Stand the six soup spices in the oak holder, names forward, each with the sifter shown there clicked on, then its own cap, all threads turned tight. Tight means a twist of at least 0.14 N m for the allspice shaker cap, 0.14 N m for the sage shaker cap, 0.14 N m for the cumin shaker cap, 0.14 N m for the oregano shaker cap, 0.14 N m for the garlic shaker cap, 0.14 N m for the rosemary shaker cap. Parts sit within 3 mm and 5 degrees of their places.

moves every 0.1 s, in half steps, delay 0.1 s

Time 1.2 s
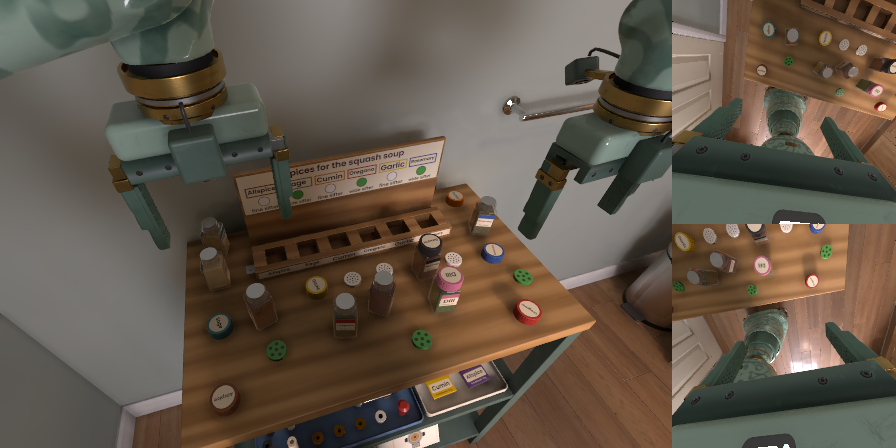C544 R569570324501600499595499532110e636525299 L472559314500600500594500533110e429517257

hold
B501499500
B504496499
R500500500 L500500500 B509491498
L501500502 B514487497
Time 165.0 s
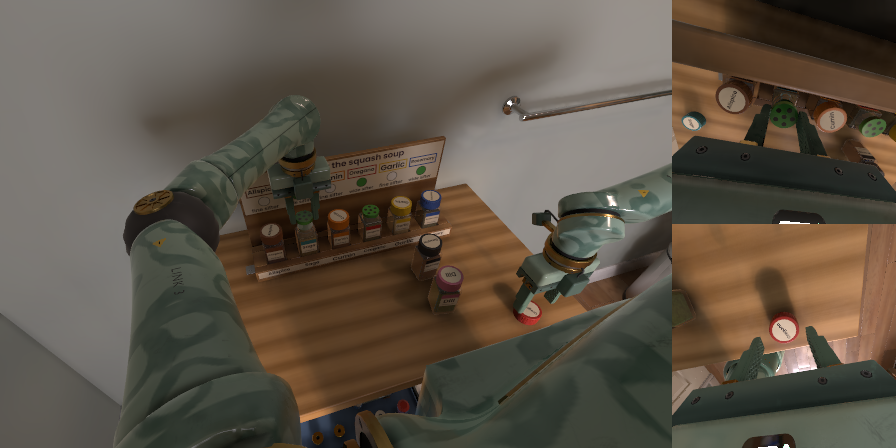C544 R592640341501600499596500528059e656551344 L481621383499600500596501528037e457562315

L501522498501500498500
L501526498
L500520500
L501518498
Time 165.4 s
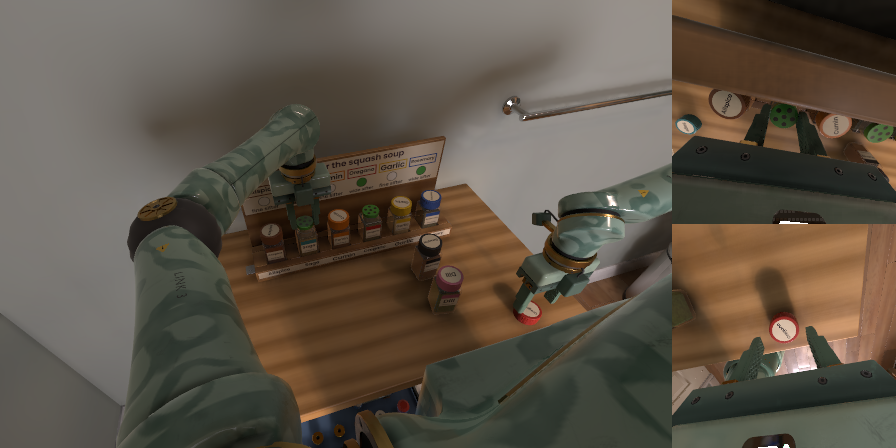C544 R592640341501600499596500528059e656551344 L482625383500600500596500528037e457564315

L501522498
L500524500
L500528500
L500530500
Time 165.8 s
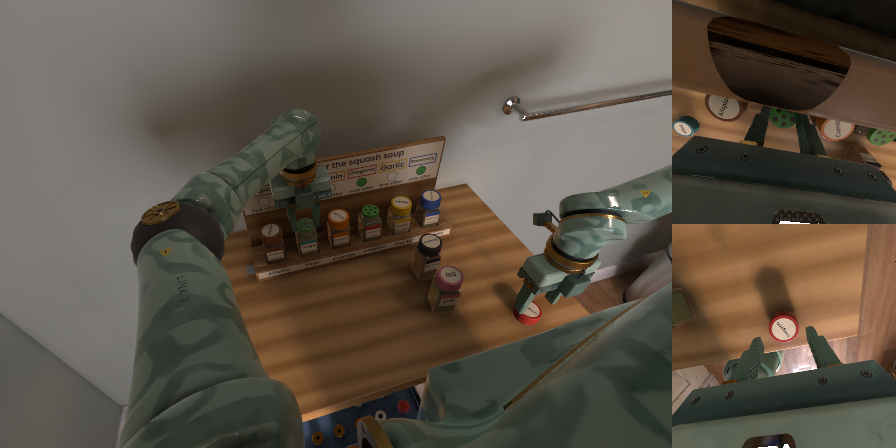C544 R592640340501600499596500528059e656551344 L482626383500600501596500528037e457565315

hold
L499516497
L499504497
L501492498
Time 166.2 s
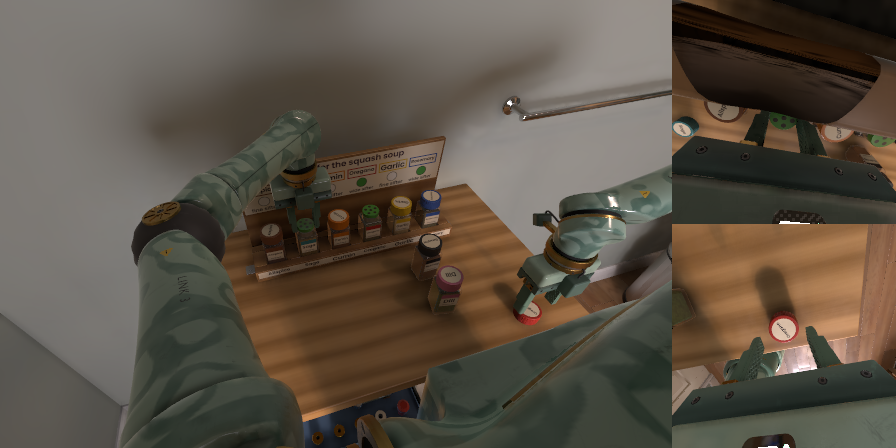C544 R592640340501600499596500528059e656551344 L482626383500600501596500528036e457566315

L501484498
L500482500
hold
hold
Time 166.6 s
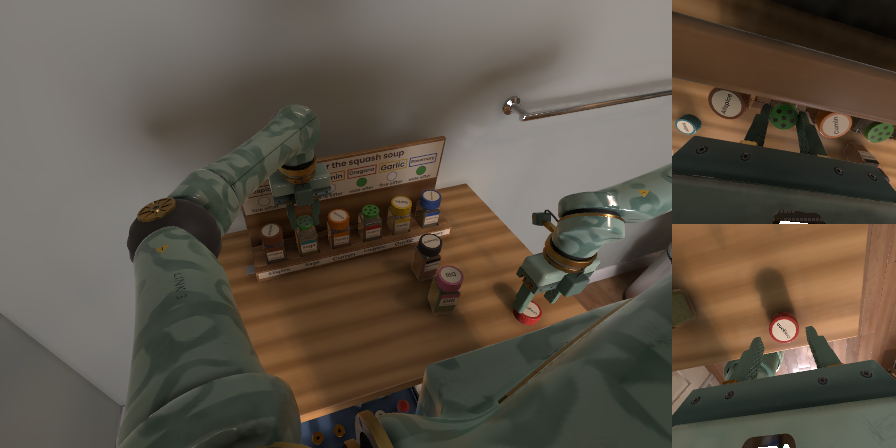C544 R592640341501600499596500528059e656551344 L482624383500600500596500528036e457565315

hold
L501504498
L501508498497500501500
L501510498
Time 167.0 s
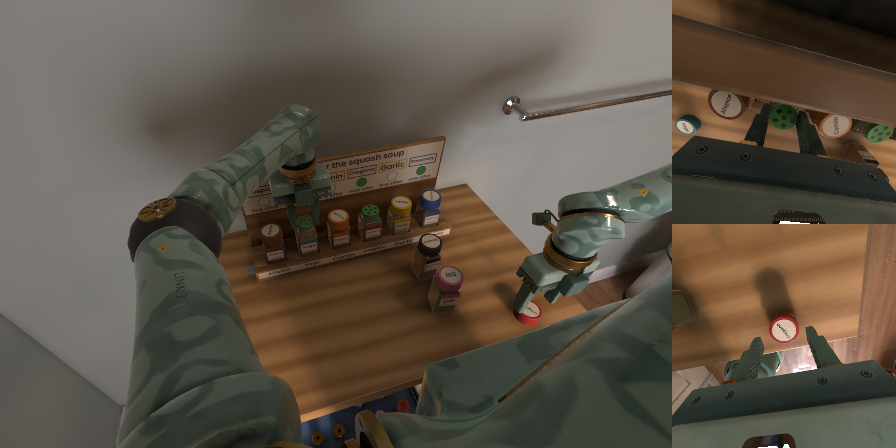C544 R592640341501600499596500528059e656551344 L482625383500600500596500528036e457565315

L501508498500500500510
hold
L498500499
L498496499
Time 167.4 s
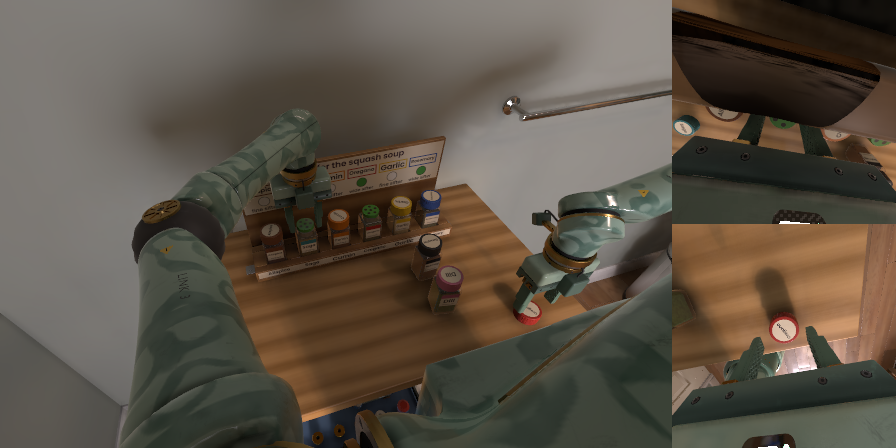C544 R592640341501600499596500528059e656551344 L482626383500600499596500528046e458565315

L500494500
hold
hold
L501500498500500500479
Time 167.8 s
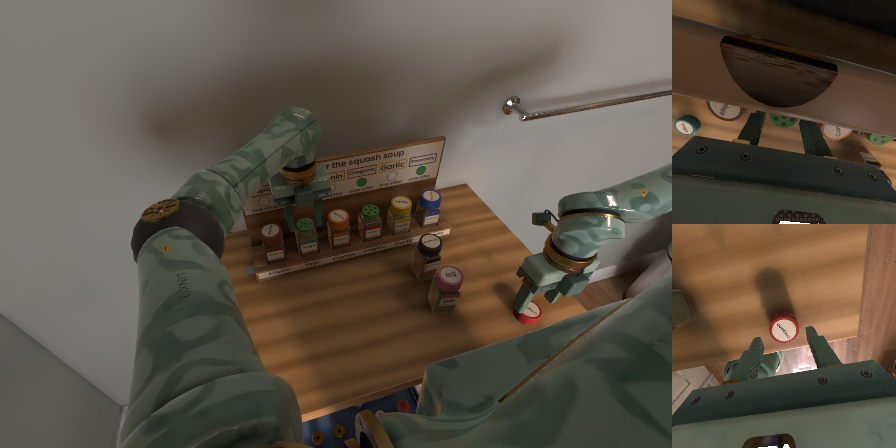C544 R592640341501600499596500528059e656551344 L482626383500600499596500528046e457565315

hold
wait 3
L500510500
L500520500
L499528497
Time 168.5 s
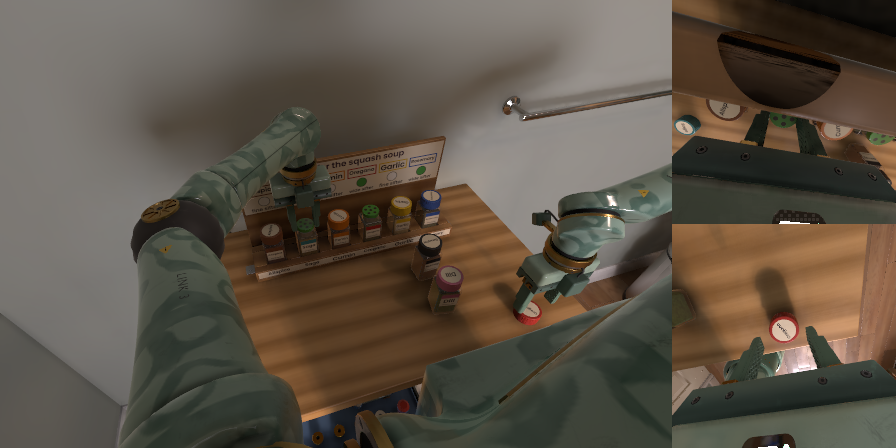C544 R592640341501600499596500528059e656551344 L482626383500600499596500528036e458565315

L499534497
L499536497
L499530497
L499514497
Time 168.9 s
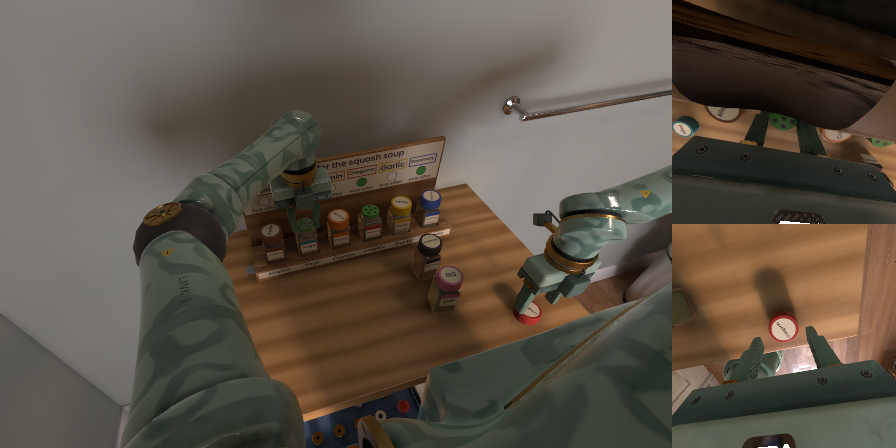C544 R592640340501600499596500528059e656551344 L482627383500600500596500528036e458566315

L499500497
L501488498
L501478498
hold
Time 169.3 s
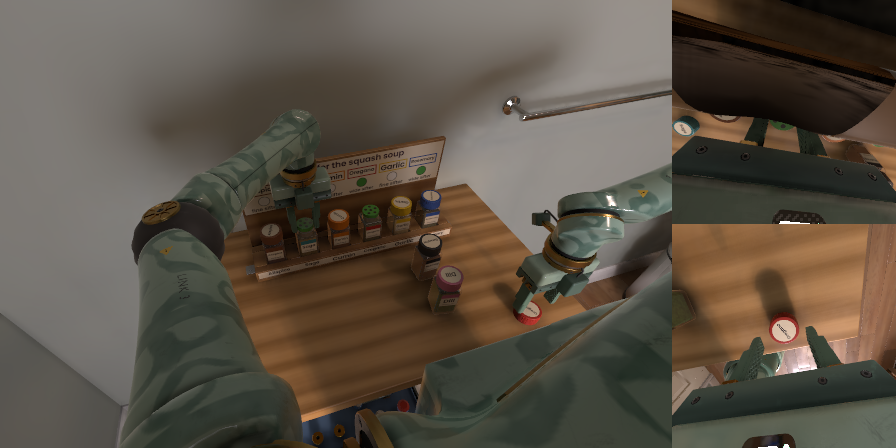C544 R592640341501600499596500528059e656552344 L482626383500600499596500528036e457566315

L500492500
hold
hold
L501506498
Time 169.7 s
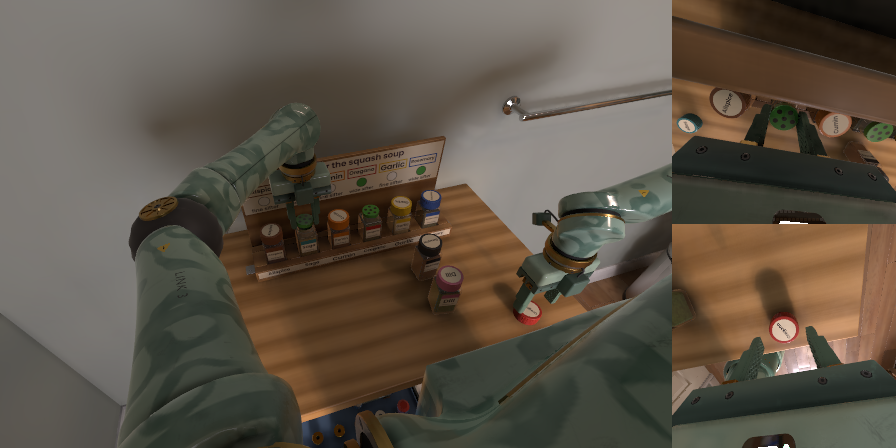C544 R592640341501600499596500528059e656551344 L482624383500600499596500528036e457564315

L501512498
L501516498
L500512500500498500510
L500506500
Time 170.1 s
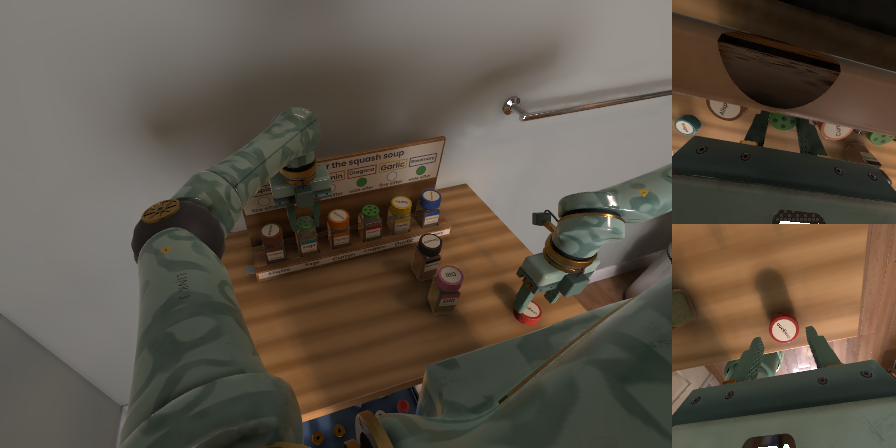C544 R592640341501600499596500528059e656551344 L482626383500600499596500528036e458565315

hold
L501500498
hold
L498494499
L498490499
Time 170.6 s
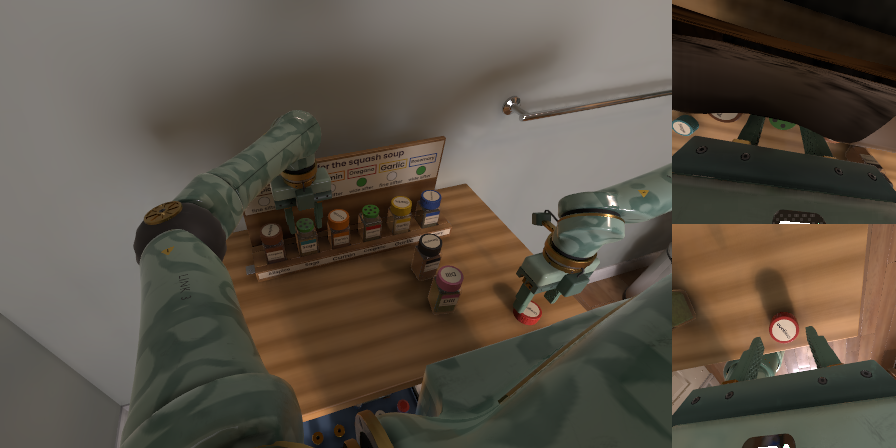C544 R592640341501600499596500528059e656551344 L482627383500600499596501528046e458566315

hold
L501496498
hold
L500498500502500501479
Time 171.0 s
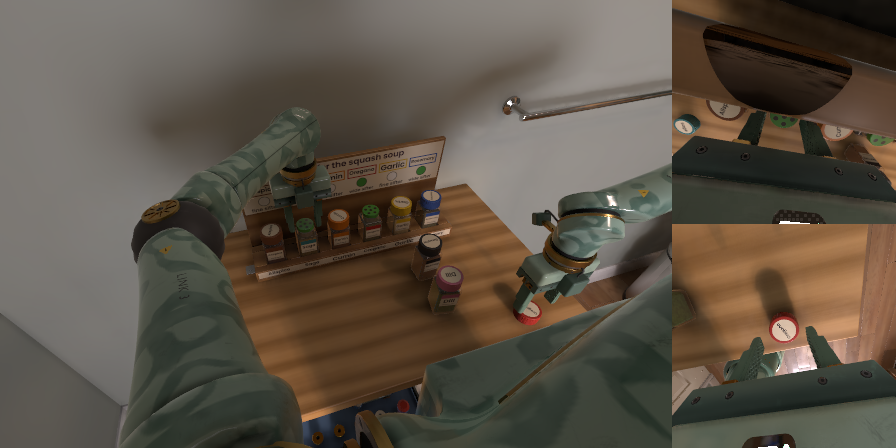C544 R592640341501600499596500528059e656551344 L481626382500600499596501528046e458565315

hold
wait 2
L501506498
L501518498
L501528498
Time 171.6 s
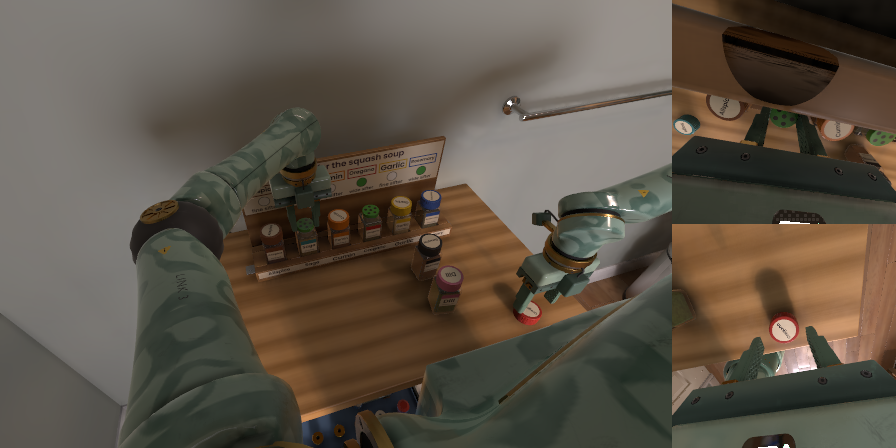C544 R592640341501600499596500528059e656551344 L482626383499600500596501528036e457565315

L501536498
L499540497
hold
L499524497
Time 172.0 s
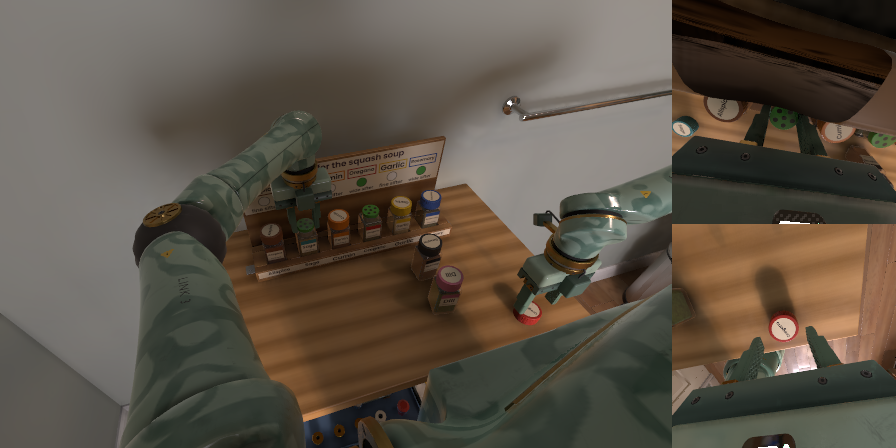C544 R592640340501600499596500528059e656551344 L482627383499600501596501528037e458566315

L499508497
L501494498
L501484498497500501500
L501480498
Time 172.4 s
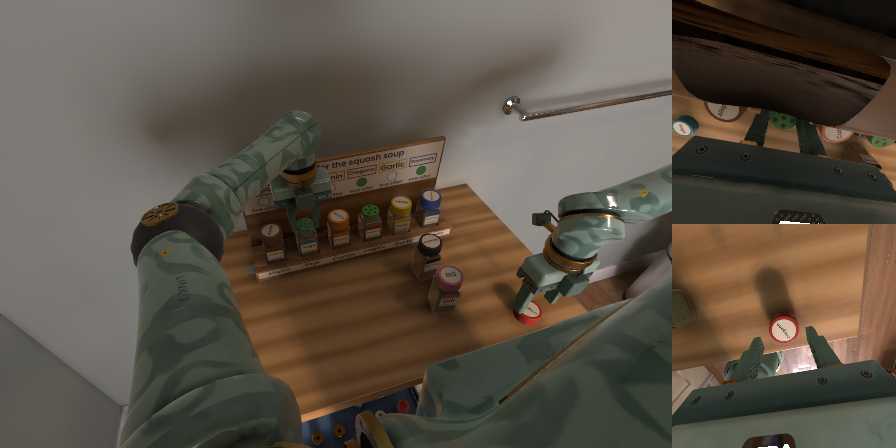C544 R592640341501600499596500528059e656552344 L482626383499600500596500528036e457566315

L501486498
hold
hold
hold
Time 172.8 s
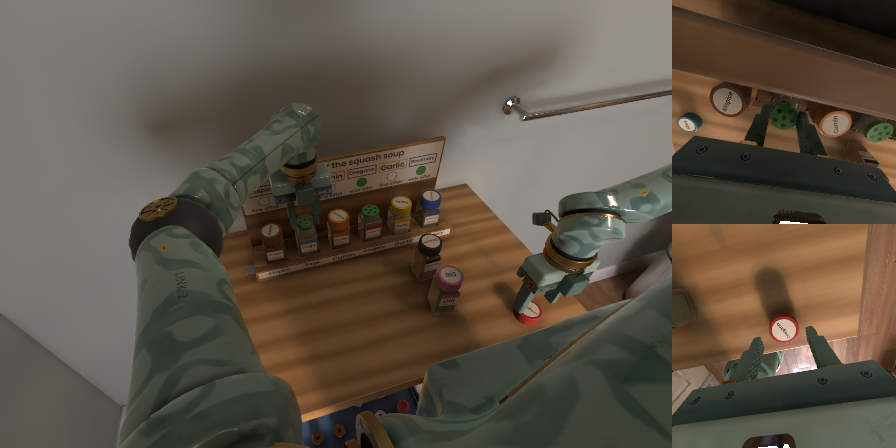C544 R592640341501600499596500528059e656551344 L482624383499600500596501528036e457564315

L500506500501502498500
L500512500
L498514499
L500510500500500500510
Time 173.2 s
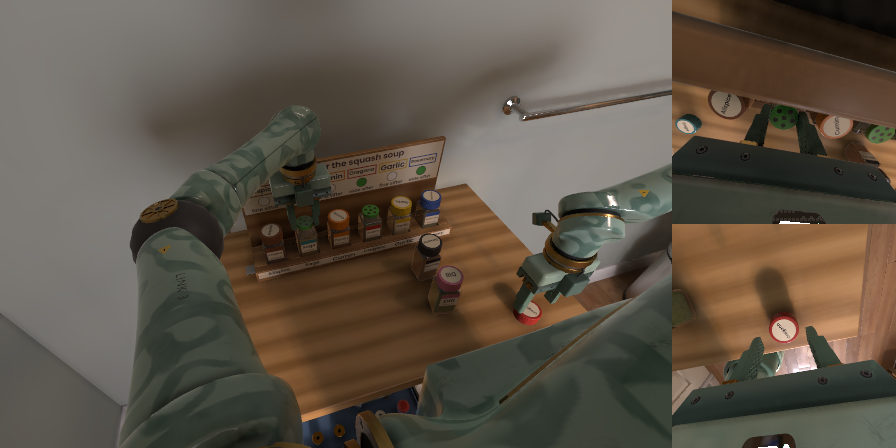C544 R592640341501600499596500528059e656551344 L482625383500600500596500528036e457565315

hold
hold
hold
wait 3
L500492500
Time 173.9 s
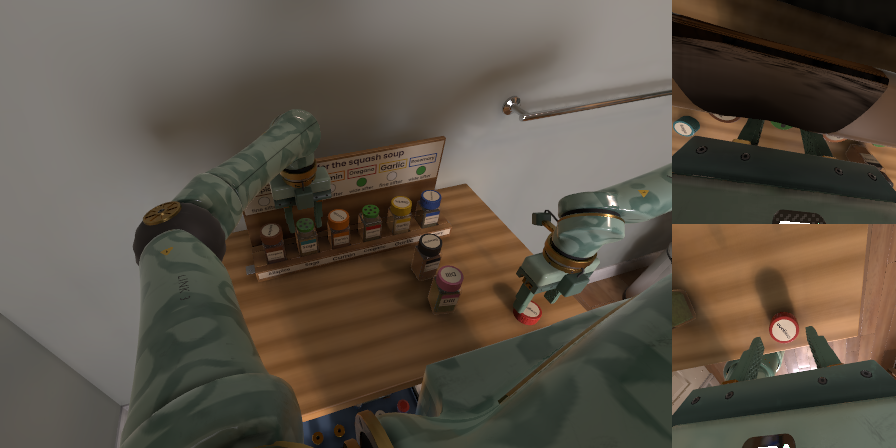C544 R592640341501600499596500528059e656551344 L482626383500600499596500528046e458566315

L500484500
L500478500
L499480497
L499486497
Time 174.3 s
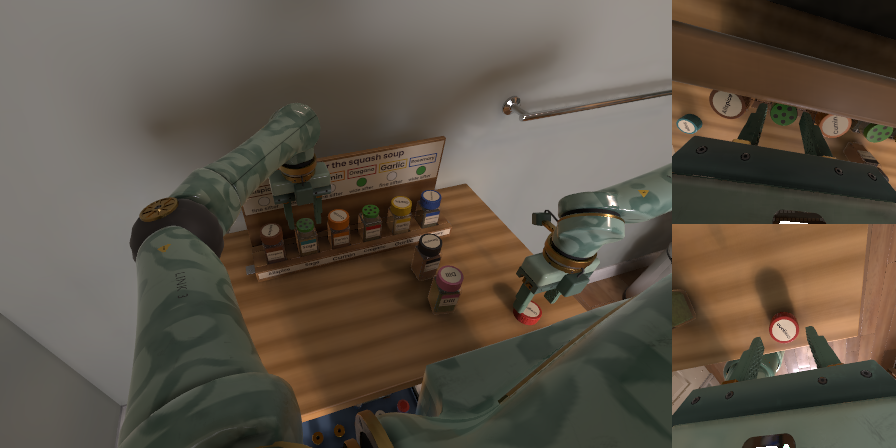C544 R592640341501600499596500528059e656551344 L481623383500600500596500528046e457565315

hold
hold
hold
L502500501500500500460
L503500499500500500460
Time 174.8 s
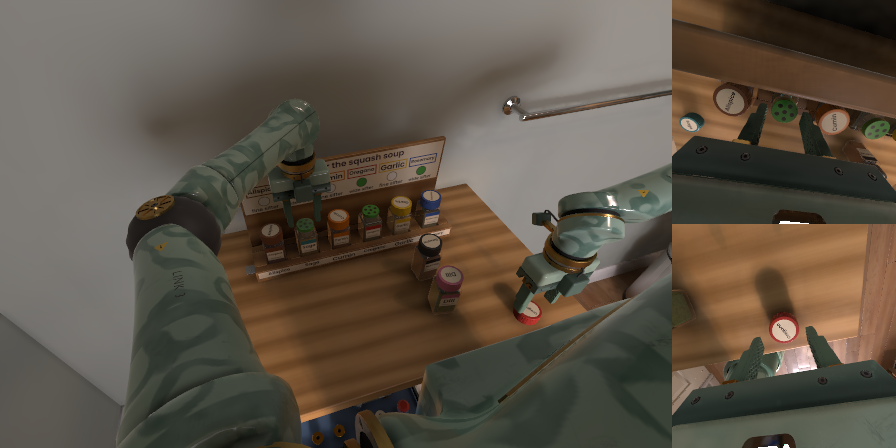C544 R592640341501600499596500528059e656551344 L481622383500600500596500528046e457564315

L503500499500500500472
hold
L500502500
L500506500
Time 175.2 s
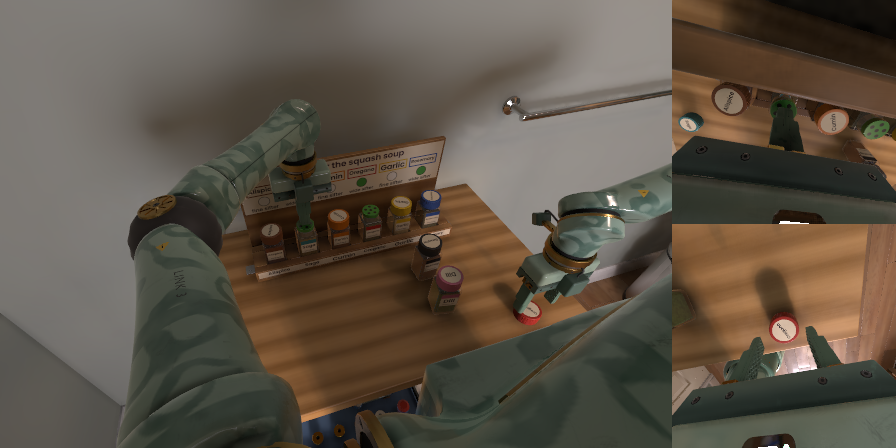C544 R592640341501600499596500528059e656551344 L482622383500600499596500528000e457564315

L501508498
L501508498
L499512497
L498518499
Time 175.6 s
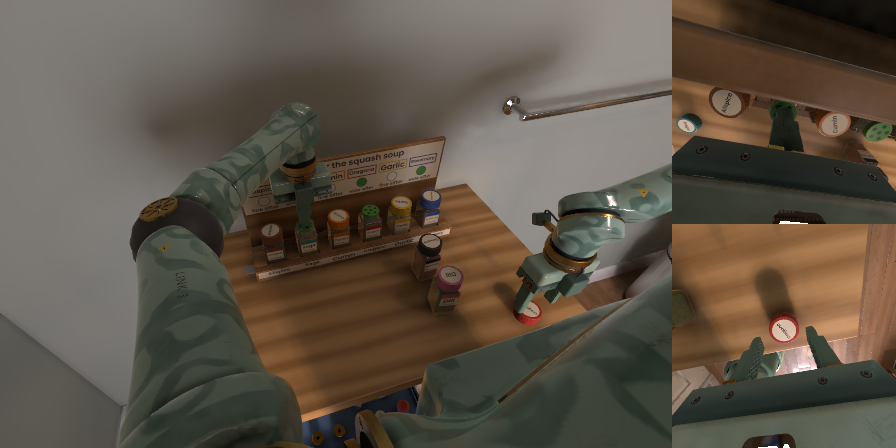C544 R592640341501600499596500528059e656551344 L482624383500600499596500528000e457565315

L498526499
L498532499
L499534497
hold
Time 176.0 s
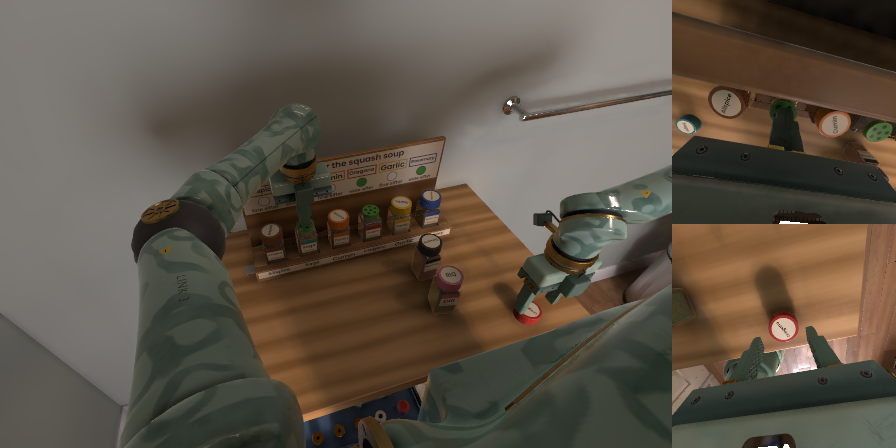C544 R592640340500600499596500528059e656551344 L482624383500600500596500528000e458565315

hold
L498530499
L498520499
L498510499
L498498499
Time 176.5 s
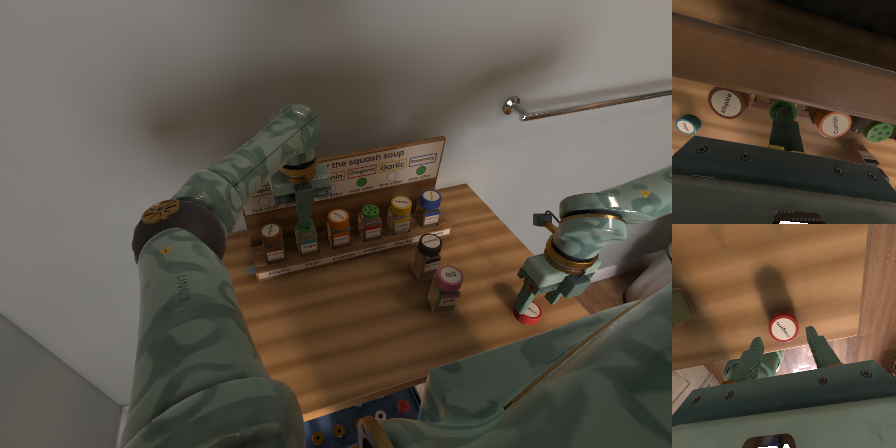C544 R592640340501600499596500528059e656551344 L482624383500600500596500528000e458565315

L498490499500500500540
L500486500500500500540
L501490498500500500540
L501496498500500500514
